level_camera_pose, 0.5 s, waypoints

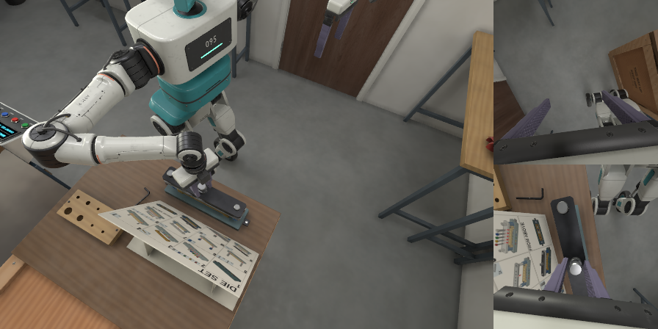R -121 776 327, 0 100 0, 74 0 67, 39. L 314 565 805, 0 100 0, -64 0 -76, 128. Base. Camera 910, 3 88 48, 100 -4 0
R470694332500600500574500567039 L579641451500600500436500424128 B500500500

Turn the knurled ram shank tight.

R470694332500600500573500568000
